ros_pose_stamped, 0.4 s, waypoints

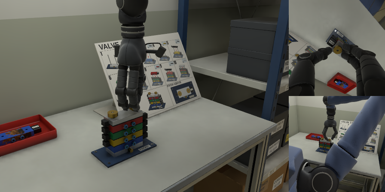R 631 -179 144, 0 0 -100, -42 91 0, 28, tips 0 -26 176, 15 25 178, -15 25 178. Base. Camera 152 331 427, 61 -71 -36, -76 -65 0
pose: {position: {x: 0.6315, y: -0.1794, z: 0.1445}, orientation: {x: -0.214, y: 0.977, z: 0.000, w: 0.002}}
gripper: {position: 0.0281}
thumb: {thumb_x: 0.0000, thumb_y: -0.0260, thumb_z: 0.1762}
index: {index_x: 0.0152, index_y: 0.0245, index_z: 0.1779}
middle: {middle_x: -0.0152, middle_y: 0.0246, middle_z: 0.1781}
base: {forward: 0.0000, left: 0.0000, turn_left: 0.000}

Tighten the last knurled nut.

pose: {position: {x: 0.6333, y: -0.1783, z: 0.1451}, orientation: {x: -0.575, y: 0.818, z: -0.002, w: 0.002}}
gripper: {position: 0.0284}
thumb: {thumb_x: 0.0000, thumb_y: -0.0259, thumb_z: 0.1759}
index: {index_x: 0.0152, index_y: 0.0239, index_z: 0.1778}
middle: {middle_x: -0.0152, middle_y: 0.0245, middle_z: 0.1782}
